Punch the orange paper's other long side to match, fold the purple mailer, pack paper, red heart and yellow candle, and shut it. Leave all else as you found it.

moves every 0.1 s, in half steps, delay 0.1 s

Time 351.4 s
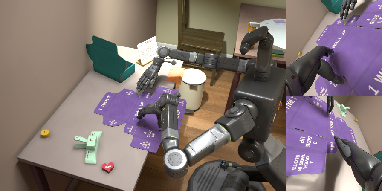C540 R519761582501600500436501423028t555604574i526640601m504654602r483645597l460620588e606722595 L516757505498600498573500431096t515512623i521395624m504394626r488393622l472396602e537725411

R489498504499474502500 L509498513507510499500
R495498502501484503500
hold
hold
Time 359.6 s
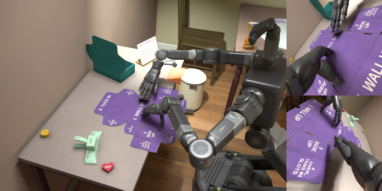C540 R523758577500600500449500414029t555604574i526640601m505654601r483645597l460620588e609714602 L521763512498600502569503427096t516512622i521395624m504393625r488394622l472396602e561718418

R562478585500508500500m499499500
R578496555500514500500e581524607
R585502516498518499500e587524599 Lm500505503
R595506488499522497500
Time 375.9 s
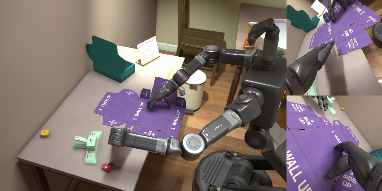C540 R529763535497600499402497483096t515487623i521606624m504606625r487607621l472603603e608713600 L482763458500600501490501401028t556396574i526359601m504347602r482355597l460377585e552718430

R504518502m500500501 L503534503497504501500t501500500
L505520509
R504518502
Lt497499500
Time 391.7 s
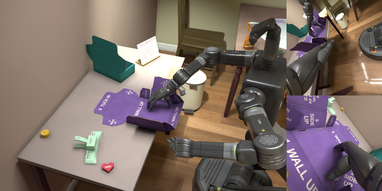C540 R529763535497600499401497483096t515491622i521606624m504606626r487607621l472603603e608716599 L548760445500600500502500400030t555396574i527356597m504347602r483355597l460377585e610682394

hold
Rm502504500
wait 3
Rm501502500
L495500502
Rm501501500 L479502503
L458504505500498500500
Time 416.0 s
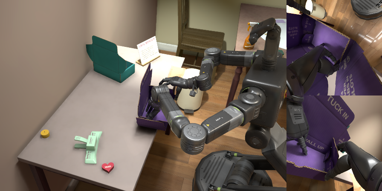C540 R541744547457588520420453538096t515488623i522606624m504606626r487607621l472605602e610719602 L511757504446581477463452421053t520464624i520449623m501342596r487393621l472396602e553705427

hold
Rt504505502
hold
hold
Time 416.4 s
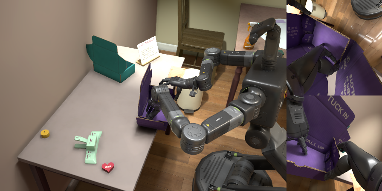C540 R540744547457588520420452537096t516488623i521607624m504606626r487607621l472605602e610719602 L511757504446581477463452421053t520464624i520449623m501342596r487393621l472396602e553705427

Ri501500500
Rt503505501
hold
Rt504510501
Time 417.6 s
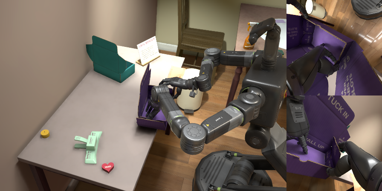C540 R540745547457588521420452537087t517507623i521611622m504606626r487607621l472605602e610719602 L511757504446581476463452420053t520464624i520449623m500343597r487393621l472396602e553705427

hold
R496496505498490499500
R496500505498480499500
R497504507500470500500
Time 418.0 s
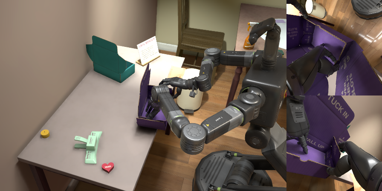C540 R540745547457588519419453535085t517509624i521611622m504606626r487607621l472605602e611719604 L511757504446581476464452420053t520464624i520449623m499343597r487393621l472396602e553705427

R499508506499464502500
R498510505500460500500e534494555
R496512505500460496500e533490552
R494510504500462489500t498493501e527482543
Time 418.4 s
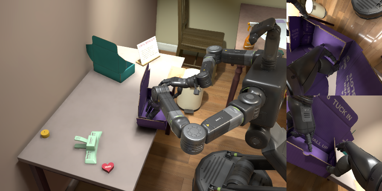C540 R541747547454589509413453516081t521513623i520611622m504606626r487607621l472605602e617718613 L511757504446580476464452420053t520464624i520449623m499343598r487393621l472396602e553705427

R490510502499464482500t497498501e520478533
R489508500498464479500t497501502e513472524
R491506496499466478500t496504501
R493504497502474472500t495506501
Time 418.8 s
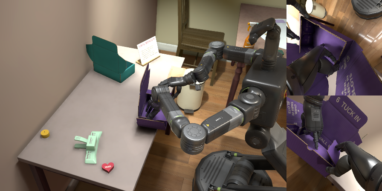C540 R540749546464593499407464496084t520509624i521609623m503607626r487607621l472605602e619714618 L511757504446581476464452420053t520464624i520449623m499343598r487393621l472396602e553705427

R491506500504484467500t494504501
R490502502504490462500
R491500505507492461500
R493494506507492461500
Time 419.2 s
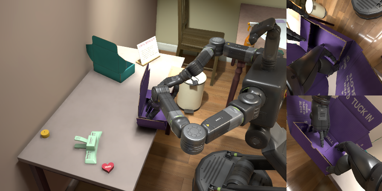C540 R539749545485599498402485485083t519510626i522608623m503608625r487607621l472605602e616707614 L511757504446581476464452420053t520464624i520450623m499343598r487393621l472396602e553705427

R495488506507490461500
R498484505505490465500
R500486504503492473500
R500490504503496484500
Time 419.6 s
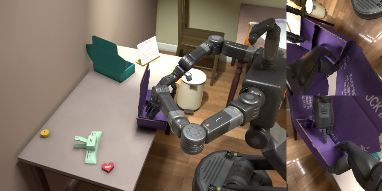C540 R539748546508600502402508479084t516510626i522608623m504609625r487607621l472605602e612701609 L511757504446581476464452420053t520464624i520450623m499343598r487393621l472396602e553705427

Rt498485497
Rt499485498
Rt500489499
Rt500499500
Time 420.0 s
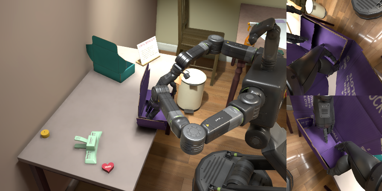C540 R540747546512599503403513478094t514499624i522608623m504609625r487607621l472605602e611701608 L511757504446581476464452420053t520464624i520450623m499343598r487393621l472396602e553705427

R498502504501494498500t501507500i499489502m500492500r500493500l500496503
R494502508501486498500t501512500i499483502m500486500r500488500l500491505
R491502511501474498500t501511500i499484501m500486500r500487500
R489502515500466500500t500509500i500489500m500487500r500486501l500491504
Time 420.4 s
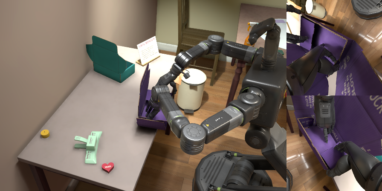C540 R539747546512599504405513473076t515507624i521594626m504601625r487599621l472599605e611701608 L511757504446581476464452420053t520464624i520450623m499343598r487393621l472396602e553705427

R490502517500460500500t500507500i500489500m499487500r500486501l500489503e504508506
R490500517500460500500t500506500i500488500m499487500r500487500l500490502
R491500516501458498500t500499500i500495500m500488500r500488500l500492501
R492502514501458498500t500499500i500495500m500490500r500495500l500494500
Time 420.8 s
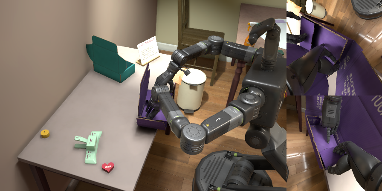C540 R537747549510599507415513449053t515515624i521580625m504586625r488584621l472586609e611703608 L511757504446581476464452420053t520464624i520450623m499343598r487393621l472396602e553705427

R490504513501458498500t500501500m500495500r500495500l500494500
R491504511500458500500m500495500r500497500l500496500
R491506511500458500500t500502500i500498500m500499501e490504482
R491506509500458500500t500510499i500493499m500497500e490492482
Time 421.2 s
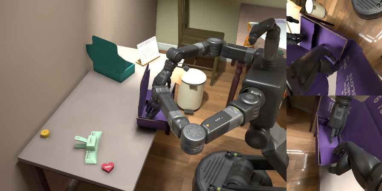C540 R535747551508599510432513428048t515515624i521578626m504580625r488578621l472580609e610705606 L511757504446581476464452420053t520464624i520450623m499343598r487393621l472396602e553705427

R491510509498460499500t501519497i500490498m500496500e488488479
R490514507496460500500t500499500i500501500m499499501e488496477
R489520506495460502500e487506475
R489524506494460504500i500507501m499502502e486512472
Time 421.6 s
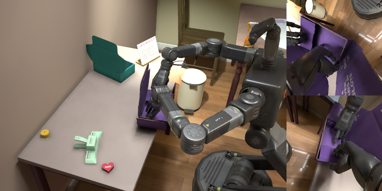C540 R533748552505599510454511412034t516525623i521572625m504575624r488578621l472580609e608704602 L511757504446581476464452420053t520464624i520449623m499343598r487393621l472396602e553705427

R491524505492462503500m499504502e485508469
R492520503493468501500e487504470
R495514502495478502500m500502501e488502477
R497510501499488502500e493504486
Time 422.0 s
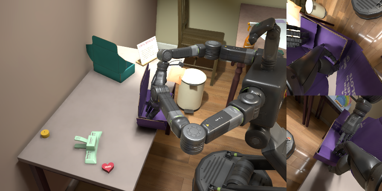C540 R531752552501600505475505403047t515516624i521577625m503578626r488578621l472580609e606706597 L511757504446581476464452420053t520464624i520450623m499343598r487393621l472396602e553705427

R499502502
hold
Rm500499500
R501504503t500503500r500497500l500497500
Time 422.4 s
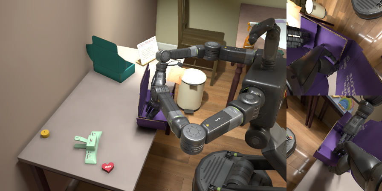C540 R531752552500600505479504402047t515516624i521577625m504579626r488578621l472580609e606706597 L511757504446581476464452420053t520464624i520450623m499343598r487393621l472396602e553705427

R500512504503500497500t500505500r500495500l500494500
R501522507508500497500m500499499r500495500
R501534507510500498500t500504500r500495500l500495500
R501540507512502499500t500504500r500495500l500495500
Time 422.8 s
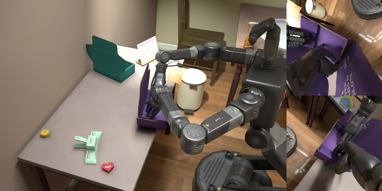C540 R531755553501600508479508403042t515521624i521577625m504578625r488573621l472574609e605706596 L511757504446581476464452420053t520464624i520450623m499343598r487393621l472396602e553705427

R501540507511502496500r500501500l500495500
R501534507511502496500t500503500r500502500l500495500
Rt500504500l500495500
R500508504l500495500
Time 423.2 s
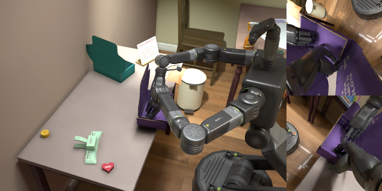C540 R531761554502599513479513403038t515524624i521577625m504578625r488573621l472568609e605708594 L511757504446581476464452420053t520464624i520450623m499343598r487393621l472396602e553705427

R502504505t500504500r500501501l500495500
Rt500504500l500501500
Rl500501500
Rt499503500
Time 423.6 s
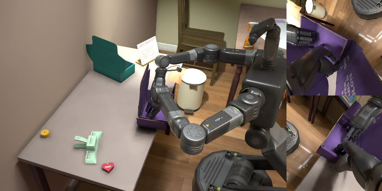C540 R531761554502599513479513403034t516529624i521578625m504578625r488575622l472568609e605708594 L511757504446581476464452420053t520464624i520450623m499343598r487393621l472396602e553705427

R500502504498500499500t499503500
R501502507496500500500t500503500
R500502509490500502500t500503500
R501500512488502503500t500503500
R503498512485502504500t500503500
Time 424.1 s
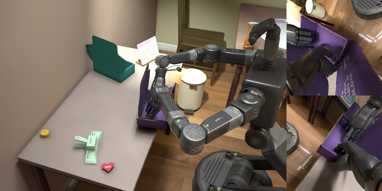C540 R531761554501600509479509403031t515533624i521578625m504578625r488575622l472568609e606710596 L511757504446581476464452420053t520464624i520450623m499343598r487393621l472396602e553705427

R503498512485502504500t500503500
R501498512486502502500t500503500i500499500
Rt500503500l501498500
R501496507496502500500t500503500l501499500
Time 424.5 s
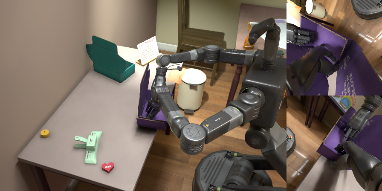C540 R531762555499600500479499402027t515536624i521578625m504578625r487576622l472570610e607713599 L511757504446581476464452420053t520464624i520450623m499343598r487393621l472396602e553705427

Rt500503500
Rt500503500l500499500
Rt500499500r500498499l500504500
Rt501512495i500492499m501496500r500497499
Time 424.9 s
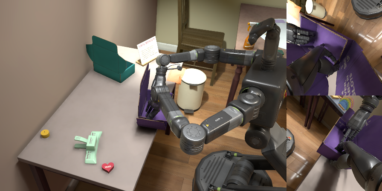C540 R531761555499600499479498402026t515538625i521579625m504579625r487577622l472572610e608713600 L511757504446581476464452420053t520464624i520450623m499343598r487393621l472396602e553705427

R500498504497500501500t503526487i499484497m501492498r500495499
R500496504495500502500t505534481i499479495m501489497r500494499l500499499
R502496505489500504500t504531483r500493499l500499500
R500492504483502503500m500491498r501493499e509506515
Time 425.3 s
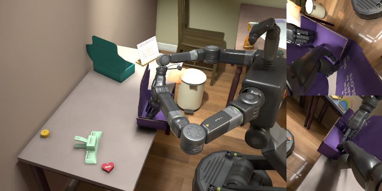C540 R531762557498600496479496402012t516546622i521572624m505573624r487573621l473574609e608714601 L511757504446581476463452420053t520464624i520450623m499344598r487393621l472396602e553705427

R500490500480500504500t504526486i500485497m500494499r501494499l500498500e509502515
R499488497483500503500i500487497m500495499r500496499l500498500e506498511
R500486496489500504500i500488497r500496499e503498508
Rt503524486i499487496m500496499l500498500
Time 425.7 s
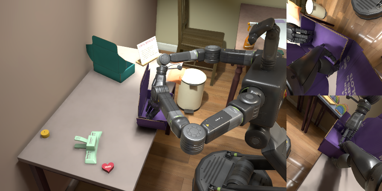C540 R532762557497599486479486403004t516549621i521568624m504569623r488569621l473573609e610715603 L511757504446581477463452420053t520464624i520450623m499344599r487393621l472396602e553705426

hold
Rt503525486m500496499
Rl500498500
Rm500496499
R498490490507500499500i500486496m500495499
R497492488517500497500
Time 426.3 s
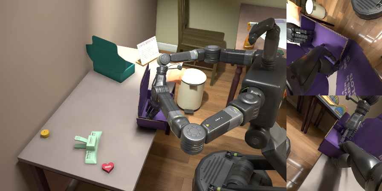C540 R532762557497599488479487403004t516549621i521567624m504568624r488568621l473570609e610715603 L511757504446581477463452420053t520464624i520450623m499344599r487393621l472396602e553705426

R496494485526500496500l501498500
R496498485526502496500l500499500
R496498485517502497500i499487496
Rm500497499
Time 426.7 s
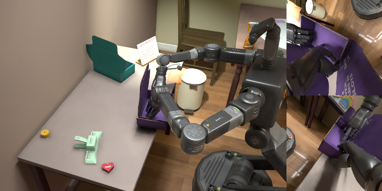C540 R531762557500600503478503402004t516548622i522567624m504567623r488567621l473569609e607710599 L511757504446581477463452420052t520464624i520450623m499344599r487393621l472396602e553705426

hold
R499500493t503527485l500501500
Rr500497500
Rt501514494i500494499m500498500r500499500
Rt500500499i500499500m500499500r500500499l500499500
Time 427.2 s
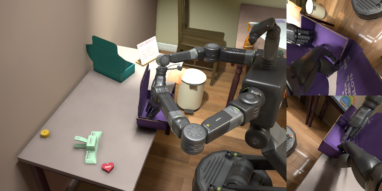C540 R531762556500600503478503402005t516548622i521566624m504567623r488567621l473570609e607710599 L511757504446581477463452420052t520464624i520450623m499344599r487393621l472396602e553705426

Rt500499500i500501500m500501500r500501500l500501500
Rt500499500i500502500m500502500r500502500
Rt500500499i500503500m500503500r500503500l500503500
Rt500500499i500504500m500504500r500504500l500503500
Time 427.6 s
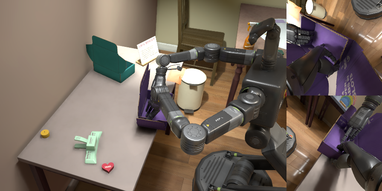C540 R531762556500600503478503402011t516543623i522568624m504569624r488569621l473571609e607710599 L510757504446581477463452420052t520464624i520450623m499344599r487393621l472396602e553705426

Rt499488500i500507501m500507501r500507500l500506500
Rt499479501r500505501l500503500
Rt499476500m500503501r500502501l499500500
Rt500488501i499500500m500499501r500498501
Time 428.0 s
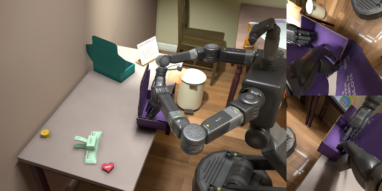C540 R531762555500600503478503402035t515525624i522575625m504575625r488575621l473575609e607710598 L510757504446581477463452420052t520464624i520450623m499344599r487393621l472396602e553705426

Rt500498501i499497500m500497501r500497500
Ri500496500m500496500r500497500l500499500
Ri500496500m500496500
Rt500501500
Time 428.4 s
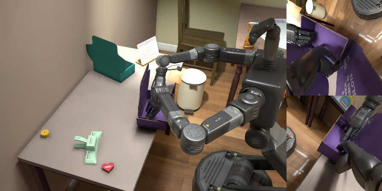C540 R531762555500600503478503402034t515523625i521571625m504571625r488571621l472573609e607710599 L510757504446581477463452420052t520464624i520450623m499344599r487393621l472396602e553705426

R502490501
R502474501
R504450502503500499500
R504428502e498454504
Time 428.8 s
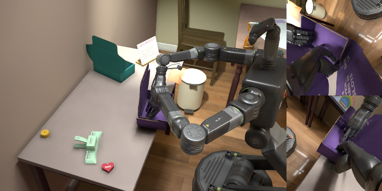C540 R531758555500600504478504403032t515523624i521570625m504570625r488571621l472573609e607708599 L510757504446581477463452420052t520464624i520450623m499344599r487393621l472396602e553705426

R506416507e501448507
R508418512
R506444516502500501500
R505484513
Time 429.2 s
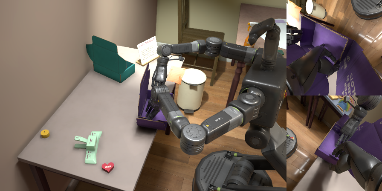C540 R533743557500600505478505403032t515523624i521570625m504570625r488571621l472573609e608699601 L511757504446581477463452420052t520464624i520450623m499344599r487393621l472396602e553705426

R503514512
R503524508
R501522507
R500524504
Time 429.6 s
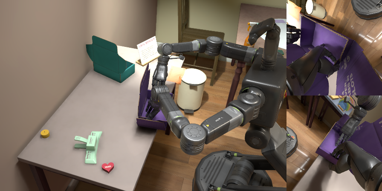C540 R533745558500600505478505403031t515523624i521570625m504569624r488571621l472573609e608701602 L511757504446581477463452420052t520464624i520450623m499344599r487393621l472396602e553705426

R501528507501500498500m499502501
R501532507
R502532510i500502501m499504502
hold
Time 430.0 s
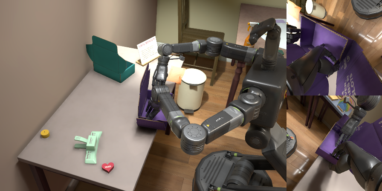C540 R533746558499600503478503402030t515523624i520569624m504568623r488571621l472573609e608702602 L511757504446581477463452420053t520464624i520450623m499344599r487393621l472396602e553705427

Ri501503502
R500530509m500505504
Ri501503502
R500528509t500497500i501507502m500509504r500503500l500503500 Lt498489496i500507497m504502503
R500516509t500491500i501514501m500517503r500508500l500508500 Lt499496499i500502499m501501501
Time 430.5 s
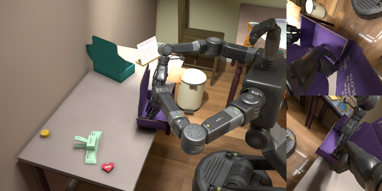C540 R533746558499600503478503402031t515523624i521569625m504568624r488572622l472573609e608702603 L511757504446581476464452420053t520464624i520450623m499344598r487393621l472396602e553705427

R501498507t500486500i501522500m500521503r500513500l501511500 L502524495t500501500i500499500m501500500
R498476490503504497500t500488500i501524499m499524502r500512500l500511500 L502520496487502501500t500501500i500498500m502501502
R493458466501508498500t500492500i500512499m499525501e493468481 L501516498t500501500i500497501
R486460434497516501500i499499500m500502499e489470471 L502510496490500502500t500501500i500497501m505502504
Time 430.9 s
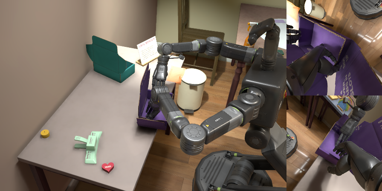C540 R532742557501600504476504403068t515510625i522593625m504593627r488585622l472587609e608699602 L510758503446581476462452421057t520467624i520449622m494341594r487393621l472396602e553705426

R482486413495522502500i499493500m500493499l500501500e485488465 L504508495t499507500i500491502m505517518
R483522411494526504500m500490499e486510472 L504506495493498501500t497516500i501483502m507539528
R486548425495530502500e489522480 L502504496495498502500t497515500m509545529r500502500l500501501
R491574456497530503500i500499500m500498500e498532499 L497504492495498502500t496510500i501483501m512551525r500503500
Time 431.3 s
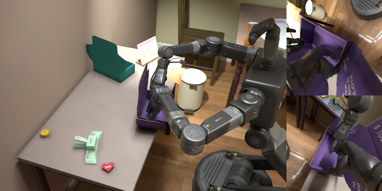C540 R529744541500600501460501408063t515508625i521586625m504586625r488586622l472588609e606699596 L511757504446581478462453420067t518480624i520434625m493361612r487393621l472396602e553705426

R497592479497530501500e502538510 L497508492m511543513r500508500l500505503
R499588497497522501500 L497508492493500501500t498502500m508530506r500512500l500508504
R502572501497514501500 L499502497m503515501r500512500l500509504
R504550502 L503496499497500501500m500511501r500512500l500509504
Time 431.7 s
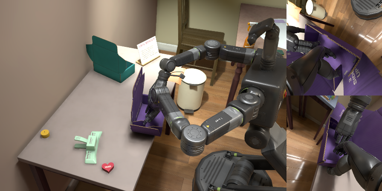C540 R528760538500600500447500415063t515508625i521585625m504586626r488586622l472588609e606706598 L510758503446581477463452420055t515484624i521424625m504405625r487405621l472403606e554705425

R506538501502502501500 L504492500500498500500t500501500m500512500r500512500l500507503
R504520502 L503490499501494492500t500502500m500512500r500512500l501510502
L501484498503490484500t500502500m500512500r500511500l501513501
R503518503 L498478499503484473500t500496500i500503500m500499500
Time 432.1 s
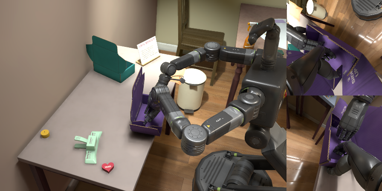C540 R528763538498600499446498416062t515508625i521585625m504585625r488586622l472588609e607708598 L511756502450583476463455419050t515486624i521424625m504419625r488420621l473416610e553704426

L499474497503480469500t501482498i500509499m500500499
L502472496505478465500t502470493i500515497m500502499
L502470496505478465500t502471492i500513497m500507499
Rm500502501 L502466495507478466500t499512502i500492501m500505501
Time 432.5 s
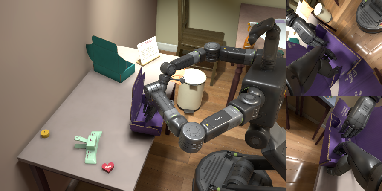C540 R528763538498600498446497416062t515508625i521585625m504584625r488586622l472588609e607708599 L512751502473593474466466413016t517460619i521437623m504421624r488423621l473421609e551704428

L500460489509478467500
Ri500501501 L503440475520482472500
L502420461527484479500
L502406446533486484500e537480447
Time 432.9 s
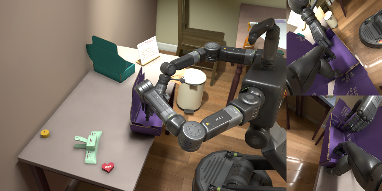C540 R528763538498600498446497416062t515508625i521585625m504585625r488586622l472588609e607708599 L513741498494598483472482406043t515482625i521424625m504423625r488423621l473421609e553702426

Rm500503502 L502410437536488488500
Rm500503501 L499432425538492489500
L498462413540494490500
L495486404540498490500
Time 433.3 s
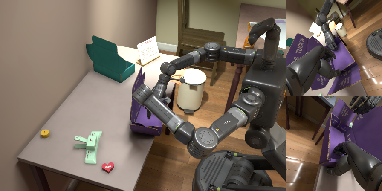C540 R528763538498600498446497416062t515508625i521585626m504585625r488586622l472588609e607709599 L513728485502600508477508403044t515483625i521424625m504424625r488423621l473421609e562701415

L494502401540500490500
Ri500501500 L494528412537500491500
Rm500503501 L496558432535500492500
L498588466526500492500
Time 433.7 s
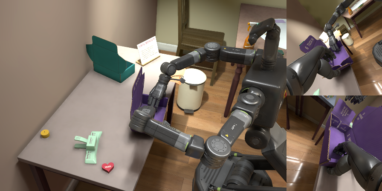C540 R528763538498600498446497416062t515508625i521585626m504585625r488586622l472588609e607709599 L513732469507594533479534408044t515483625i521424625m504424625r488423621l473421609e572702407

Rm500504501 L502598496515500496500
L513570539493500501500
L522524572475500506500
L528480594463500509500
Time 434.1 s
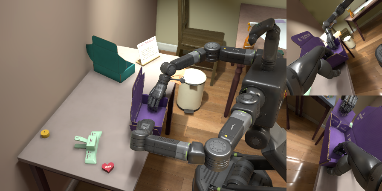C540 R528763538498600498446497416062t515508625i521585625m504585625r488586622l472588609e607708599 L515745476507595530479531407044t515483625i521424625m504424625r488423621l473421609e572703407

L526466597463500509500
Ri500501500 L522466596463500509500
Rm500504502 L520478591465500508500
L519498588471500506500t500496500
